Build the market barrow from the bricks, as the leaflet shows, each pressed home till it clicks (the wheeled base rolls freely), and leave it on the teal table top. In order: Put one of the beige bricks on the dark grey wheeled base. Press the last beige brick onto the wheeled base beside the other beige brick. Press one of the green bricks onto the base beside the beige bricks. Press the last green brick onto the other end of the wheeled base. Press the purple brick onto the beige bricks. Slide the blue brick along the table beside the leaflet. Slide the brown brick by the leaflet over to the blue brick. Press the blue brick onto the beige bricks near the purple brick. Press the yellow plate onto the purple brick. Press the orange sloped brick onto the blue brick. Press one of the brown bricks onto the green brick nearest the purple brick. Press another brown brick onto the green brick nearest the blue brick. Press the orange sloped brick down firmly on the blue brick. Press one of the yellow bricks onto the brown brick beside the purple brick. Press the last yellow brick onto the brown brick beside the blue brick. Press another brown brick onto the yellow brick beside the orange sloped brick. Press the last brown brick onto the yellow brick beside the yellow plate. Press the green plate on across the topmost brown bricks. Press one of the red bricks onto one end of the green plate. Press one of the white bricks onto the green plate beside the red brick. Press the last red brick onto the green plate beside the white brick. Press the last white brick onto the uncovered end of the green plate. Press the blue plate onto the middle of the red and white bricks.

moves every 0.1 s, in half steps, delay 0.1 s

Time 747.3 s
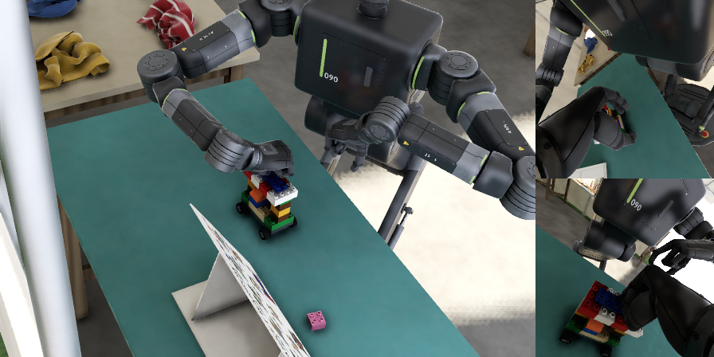C543 R532798566521595522581471551000t521544580i517549625m506544574r490540566l478539560e465763605 L571785567500600500556500417044t515483624i523424626m507423625r490460566l479460559e650746510

hold
R496514502
R496496500
R497482499
R497470499i500499500
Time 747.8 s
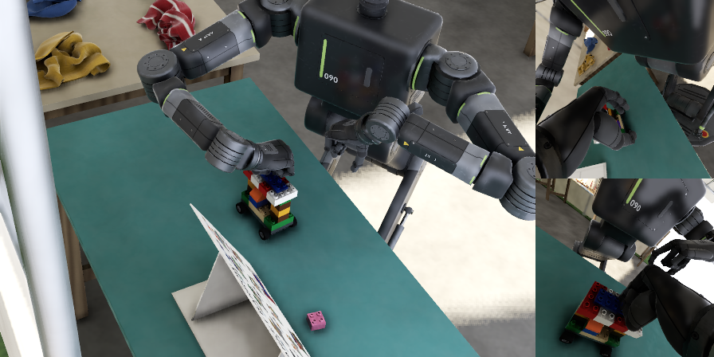C543 R532797566520596522581472551000t521544580i517547624m506544574r490540566l478539560e465763604 L571785567500600500556500417044t515483624i523424626m507423625r490460566l479460559e650747510

R491474495i500499500
R479492488i500501500e498486496
R476508487i500502501
R485514492
R495520498
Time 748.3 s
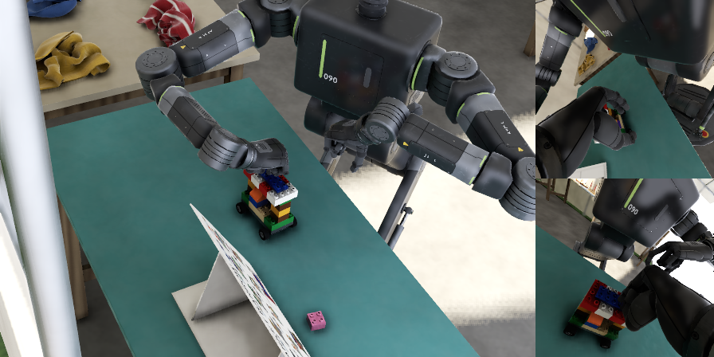C543 R528795563520596522582472550000t521544580i518547624m506544574r490540566l478539560e464761604 L571785566500600500556500417044t515483624i523424626m507423625r490460566l479460559e650747510

R499526503
R500528504
R497528504
R497528504
Ri499501500
